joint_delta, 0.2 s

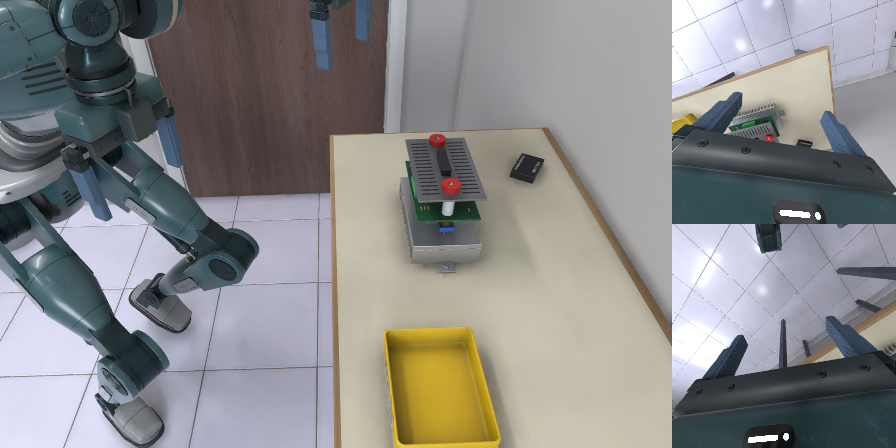R joints 108 42 -89 113 -72 97 -108, 391 -144 946, 0 0 -100, 0 100 0, 110. L joints 121 40 -103 87 113 -98 47, 484 210 1003, 0 0 -100, 0 100 0, 110. Torso joints 262. Base. Camera 867 -466 1325, -39 64 -66, 87 50 -3

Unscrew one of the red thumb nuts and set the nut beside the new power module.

R500499500499500500500500 L500500500499500500499500 B558483469
